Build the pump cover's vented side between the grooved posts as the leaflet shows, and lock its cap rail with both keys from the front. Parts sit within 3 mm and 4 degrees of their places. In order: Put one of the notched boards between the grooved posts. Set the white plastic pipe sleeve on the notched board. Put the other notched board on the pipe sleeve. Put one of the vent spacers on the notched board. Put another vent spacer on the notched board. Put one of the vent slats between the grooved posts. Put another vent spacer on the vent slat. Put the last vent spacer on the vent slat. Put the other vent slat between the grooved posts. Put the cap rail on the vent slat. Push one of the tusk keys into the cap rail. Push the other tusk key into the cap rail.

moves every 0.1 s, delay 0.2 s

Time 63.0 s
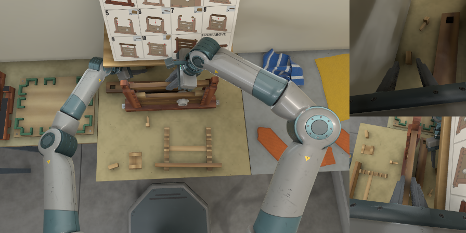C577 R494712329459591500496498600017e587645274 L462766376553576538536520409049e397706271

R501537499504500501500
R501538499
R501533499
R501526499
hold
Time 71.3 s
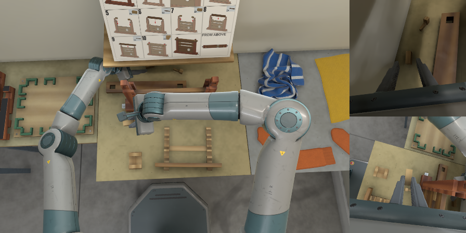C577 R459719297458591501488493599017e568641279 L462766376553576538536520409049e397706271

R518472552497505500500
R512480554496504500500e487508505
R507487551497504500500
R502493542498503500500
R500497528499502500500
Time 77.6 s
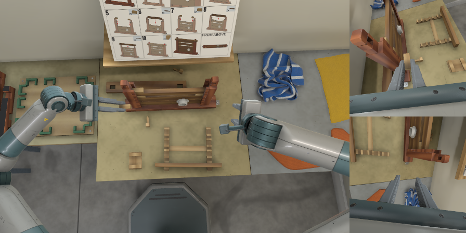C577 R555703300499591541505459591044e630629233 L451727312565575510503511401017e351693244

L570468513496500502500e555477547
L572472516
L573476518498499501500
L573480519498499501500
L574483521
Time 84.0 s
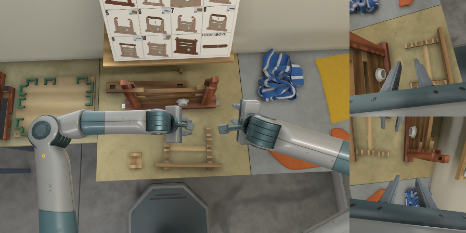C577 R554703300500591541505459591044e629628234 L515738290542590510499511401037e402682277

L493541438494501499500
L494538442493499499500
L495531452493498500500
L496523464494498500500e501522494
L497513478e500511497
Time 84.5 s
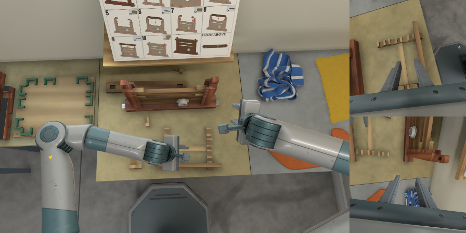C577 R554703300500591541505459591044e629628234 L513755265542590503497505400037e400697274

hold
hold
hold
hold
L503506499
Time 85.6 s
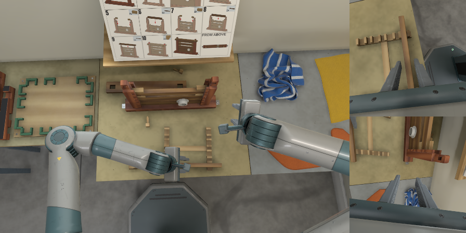C577 R554703300500591541505459591044e629628234 L514767255542591499498500400037e403706272

L502506499500500500463
L500502499
hold
hold
L499498499
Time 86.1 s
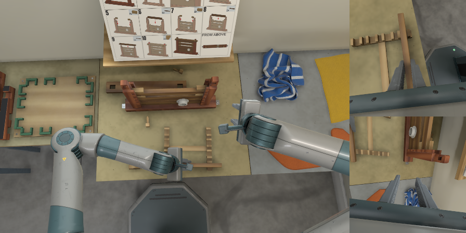C577 R554703300500591541505459591044e629628234 L516772255542591499498500400017e405710272

L499489499
L499478499
L499467502501500500500e501476508
L497461507e499471508
L494454517e494464508
L491449528500499500500e489458507
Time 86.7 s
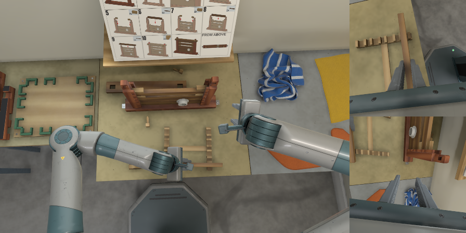C577 R554703300500591541505459591044e629628234 L516767255542591499498500400017e405707273

L487445540500499501500
L484444549
L482444554
L482445557500499500500
L482445558
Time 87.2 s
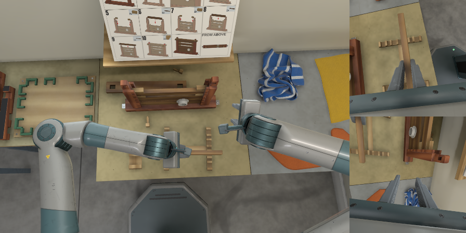C577 R554703300500591541505459591044e629628234 L513747267541591500499500400017e401690276

L481446559500499501500
L481446559500499501500
L481446559501498501500
L481447559
L482448557501498500500
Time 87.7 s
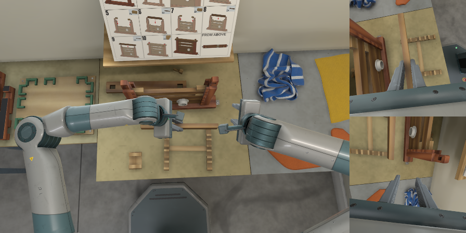C577 R554703300500591541505459591044e629628234 L505724294540592499500499400017e396676276

L484454551
L486460543501498501500
L488469534
L491475526501498501500
L494484516
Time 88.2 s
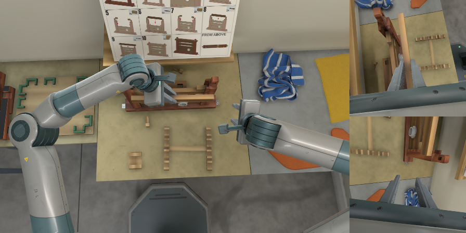C577 R554703300500591541505459591044e629628234 L499705316539592500502499400017e399665276

hold
hold
hold
hold
L498500508
L497502516
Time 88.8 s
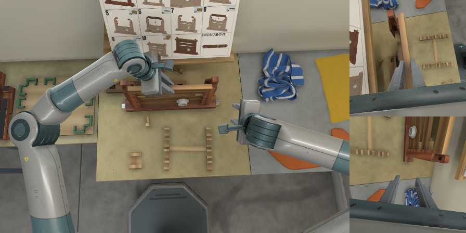C577 R554703300500591541505459591044e629628234 L497700321539592501504500400017e402661276

L496506521499500500500
L497509520
L498513514
L498514507
L499514502
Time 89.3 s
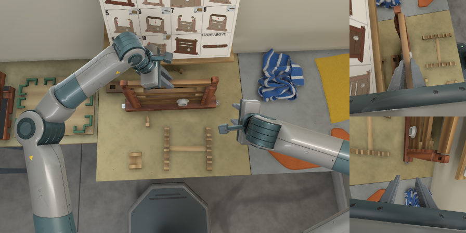C577 R554703300500591541505459591044e629628234 L497702327539592500503499400017e405662277

L500512500500500499500
L500512499
L500514499500500498500
L498516499500500497500
L498518498501500496500
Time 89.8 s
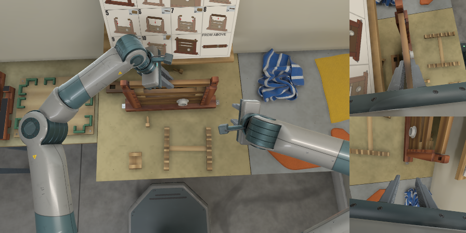C577 R554703300500591541505459591044e629628234 L497709329539592500503499400017e405666278

L498518498
L498515498
L499509499500500499500
L499504499500500500517
hold
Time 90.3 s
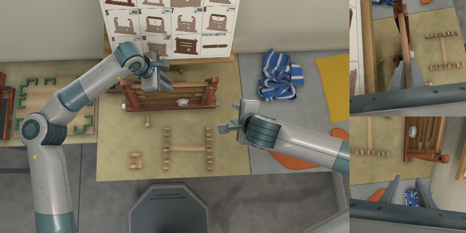C577 R554703300500591541505459591044e629628234 L497716329542591501503499400017e402672277

hold
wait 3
L495490498
L490481496499501499500
L486472492498501496500
L483468486496501493505
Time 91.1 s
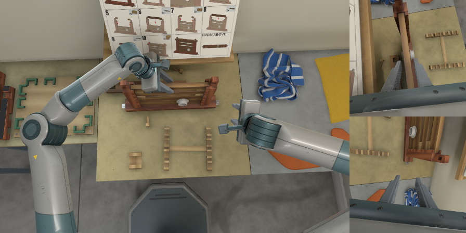C577 R554703300500591541505459591044e629628234 L496716330542591501503499400034e402672277

L478468478496502490500
L470472470496502488512
L459482463497502487500
L448494459498501487509e431523466
R499499499500500500500 L439508460499500488500e428527459
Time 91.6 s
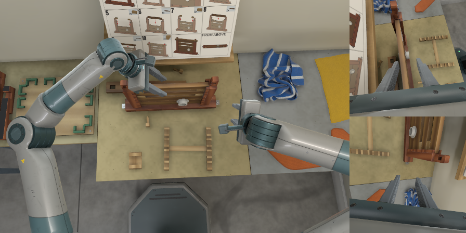C577 R554703300500591541505459591044e629628234 L489705324550586496501495400051e392671274

L434519463500500490508
L432528469501500492500
L432535474502500494507
L432540481502499496500
L432543487503499496506
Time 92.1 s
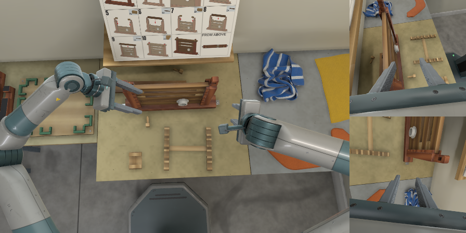C577 R554703300500591541505459591044e629628234 L466708309563577496500495400068e363681257

L433545494
L435547501503499498500
L440547509
L447546515502499499500
L459541519e498512493
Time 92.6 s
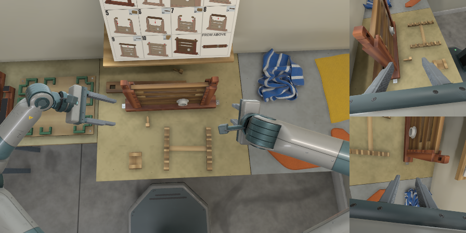C577 R554703300500591541505459591044e629628234 L438725305568574500501498400081e345692237

L471536521502500500500
L481532525
L490531530
L502534539501499502500
L514536548
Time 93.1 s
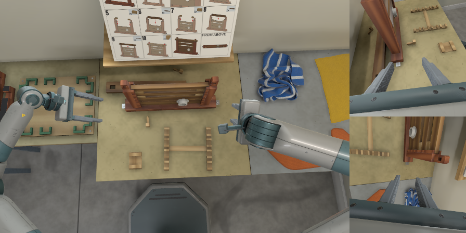C577 R554703300500591541505459591044e629629234 L422742313569573502502501400081e343697233

L530536553500500503500
L543533554500500503500
L554529551500500503500
L561526546500500503500
L563522541500500503500
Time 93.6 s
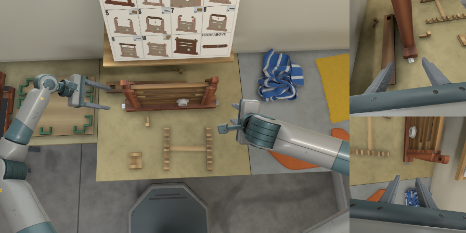C577 R554703300500591541505459591044e629628234 L428756332568574501501500400081e359704249

L561518536
L551513528
L539509520500499502500
L524504511
hold
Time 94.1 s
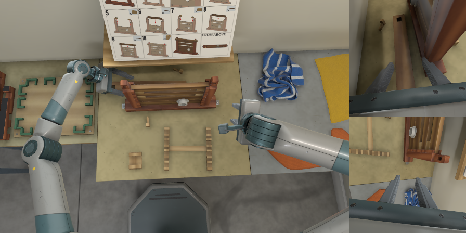C577 R554703300500591541505459591044e629628234 L452766348566575500500499400081e386707266

L503500501501500501500
hold
hold
hold
hold
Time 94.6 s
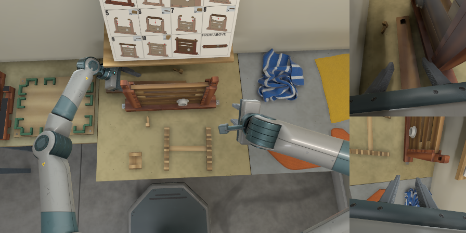C577 R554703300500591541505459591044e629628234 L458767351564577500501500400081e392706269

L500498498
L501498498
hold
hold
L500499499
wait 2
L504504499
L509510499
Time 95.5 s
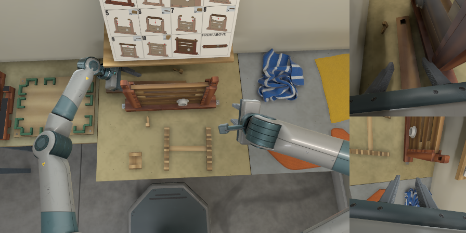C577 R554703300500591541505459591044e629629234 L458767352564577500501500400081e393706269

L513516498
L515517499
L515516499
L513514499
L509510498
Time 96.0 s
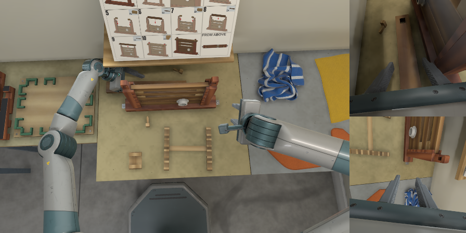C577 R554703300500591541505459591044e629628234 L462772352564577500501500400081e396708270

L504505498500500500460
L500501499500500500460
L500499499500500500460
L500498499501500500460
L499497499500500500490
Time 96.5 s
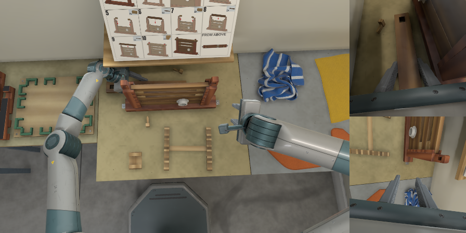C577 R554703300500591541505459591044e629628234 L465776352564577500500500400055e399710270

L497488499500499499490
L492478499500499499490
L480468499501498498500
L466464499501497497500
L450465498500497496500
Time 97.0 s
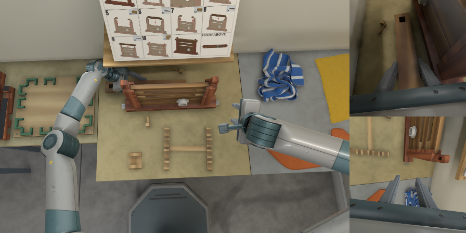C577 R554703300500591541505459591044e629629234 L464772352564577501501500400056e398709270

L437465497500497496500
L430466495500497497500
L427467493
L426467490500498498500
L427466487
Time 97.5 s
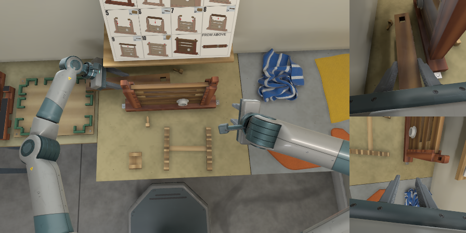C577 R554703300500591541505459591044e629629234 L442759351567574504506500400056e383704265

L428465484499498499500
L430462481
L433461476499499499500
L436458472499499499500
L442454467
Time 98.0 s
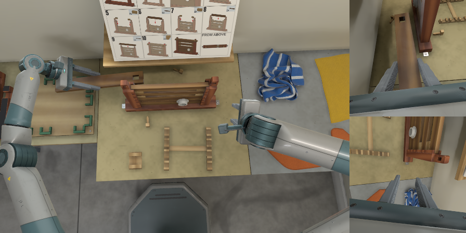C577 R554703300500591541505459591044e629629234 L412746346568573505508499400056e368697258

L449450462499499499500
L459447458498500500500
L471446456e467476467
L485450459
L496456462
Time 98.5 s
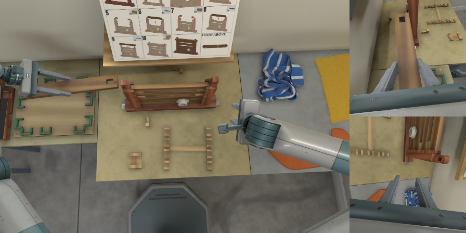C577 R554703300500591541505459591044e629629234 L390727333569573504509498400056e352689246

L507460465498501500500
L516460466
L530457466498501500500
L542455465
L556455469499502500500
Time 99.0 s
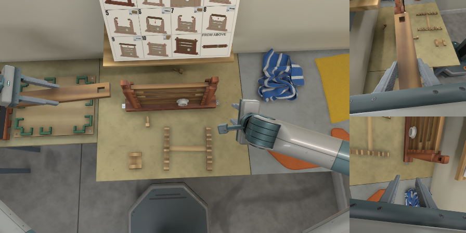C577 R554703300500591541505459591044e629628234 L390710318568573503509496400056e342682234

L565459474499502500500
L572466483499502501500
L577471491
L579477500499502501500e525488536
L580481507
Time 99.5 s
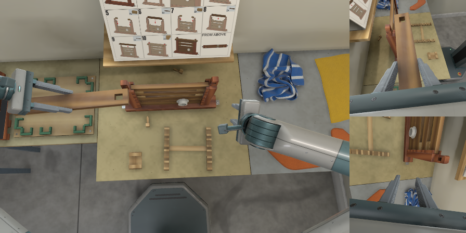C577 R554703300500591541505459591044e629628234 L413694308567575501507495400056e340677232

L579487515500502500500
L578492520501502500500
L577497526
L575500530502501501500
L574503533
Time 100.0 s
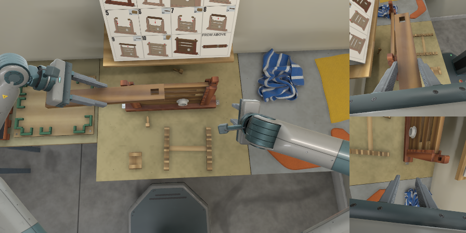C577 R554703300500591541505459591044e629628234 L444689312565576499505494400056e353673248

L572505533502501501500
L568506529503501500500
L563506525
L558505518503500500500
L554503511503500500500
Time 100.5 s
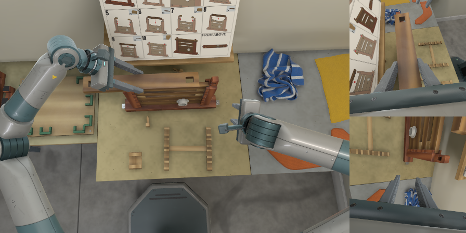C577 R554703300500591541505459591044e629628234 L474691325564577499503496400056e375671266

L546501506e533497514
L537499502503500499500e526496511
L523499500
hold
hold
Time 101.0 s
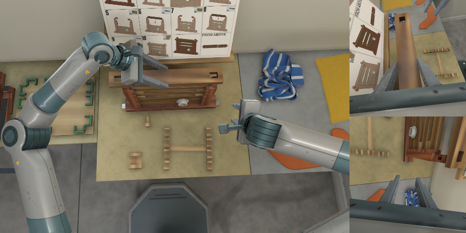C577 R554703300500591541505459591044e629628234 L494693329564577502503499400056e391670273

hold
hold
hold
L499503498
L499507498
L498510498
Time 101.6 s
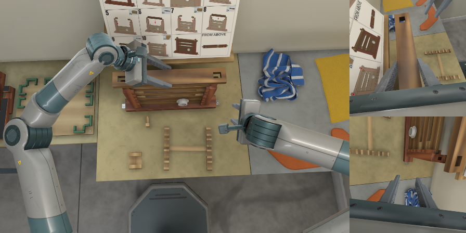C577 R554703300500591541505459591044e629629234 L496693329564577502503500400056e392670274

L498510498
L498510499
L499510499
L499512499
L499516498
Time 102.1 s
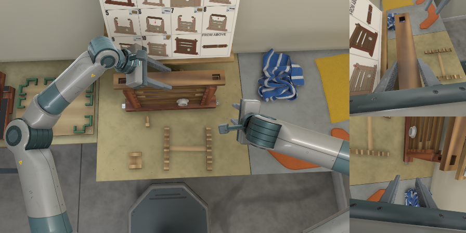C577 R554703300500591541505459591044e629629234 L495697329564576502503500400056e391672274

L499520498
L499523498
L499521498
L499516498
L499509499
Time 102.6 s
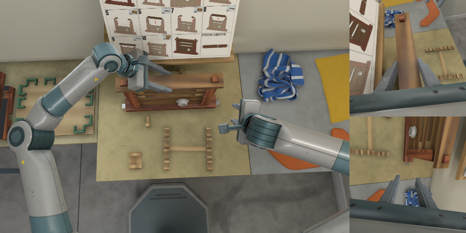C577 R554703300500591541505459591044e629629234 L495705329564577502503500400056e391677273

L500504499500500500514
hold
hold
L499500499
hold
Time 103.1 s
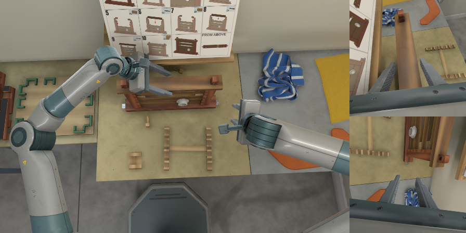C577 R554703300500591541505459591044e629629234 L496709329564577502503500400070e390680273

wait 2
L494491498
L488483496500499500500
L482475493499496502500
L479473487497491504500
L478476477494482508500
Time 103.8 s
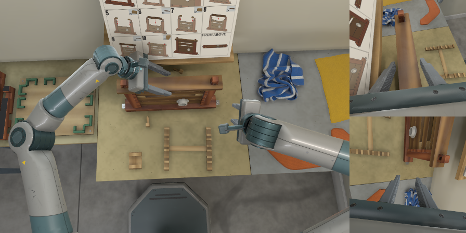C577 R554703300500591541505459591044e629629234 L494708329564577502503500400070e389679273

L478481467492474511494
L479491460492469511500
L480501458492468510490
L481513460492468507500
L481524462492468506493
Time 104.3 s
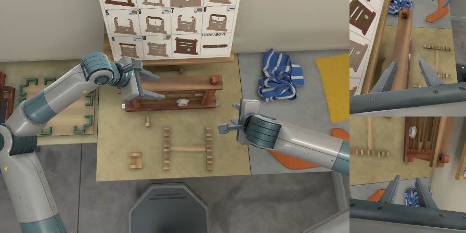C577 R554703300500591541505459591044e629629234 L486699320554583512529494404064e381668269

L480538466492466504500
L479551468493465504494
L479561474494464503500e491515496
L481567478495465502500
L484571483497467502500
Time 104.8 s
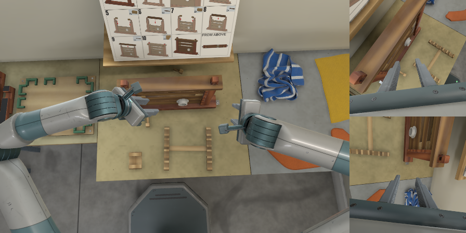C577 R554703300500591541505459591044e629629234 L478710306538589524570490429045e373664264

L487573485498468503500
L490574488500470504500
L492573489501471505500e523544512
L492569491502473505500e527544511
L492563492503475506500e527542510
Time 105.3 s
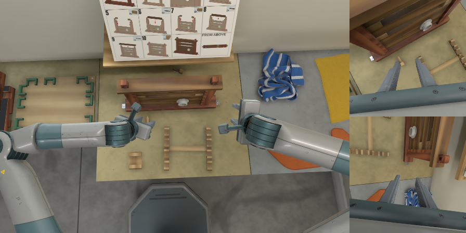C577 R554703300500591541505459591044e629629234 L472736299522592533593490465045e374677265

L491550495504479505500e524535507
L493537497504485505500e519528505
L495521498503491503500
hold
hold
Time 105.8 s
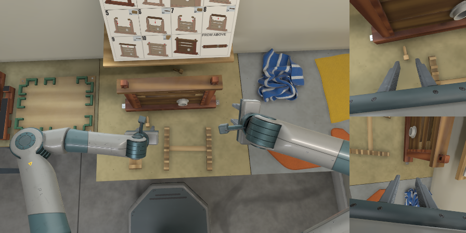C577 R554703300500591541505459591044e629628234 L469764297501591541600498501045e384693269

L499500499
hold
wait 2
L500505503
L500512506
L499518509
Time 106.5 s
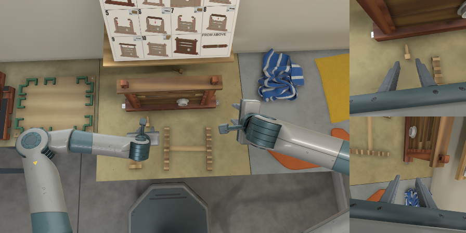C577 R554703300500591541505459591044e629628234 L468766296498591542600500504045e385695269

L499521509
L499520509
L499518507
L499512505500500500500
hold
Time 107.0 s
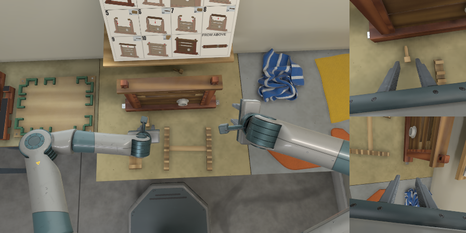C577 R554703300500591541505459591044e629628234 L468773300498591542600500504045e385699268

hold
hold
L499499499500500500460
L499499499500500500460
L499499499500500500461
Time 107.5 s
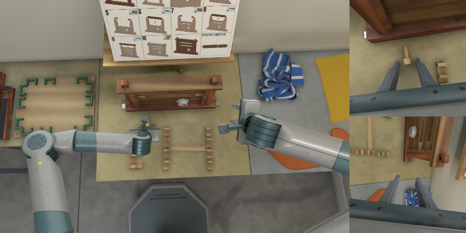C577 R554703300500591541505459591044e629628234 L468776301498591542600500504045e386701268

hold
L499497499
L499490499
L499480499e501485504
L498471499500499502500
L497464498499499503500
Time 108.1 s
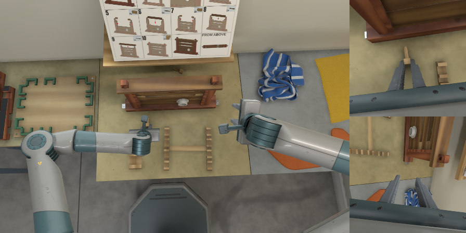C577 R554703300500591541505459591044e629628234 L468776301498591542600500504017e386700268

L495455498499499504500
L493445497499498503500
L490436498500499503500e496458504
L488430498500499502500e494452502
L486427499
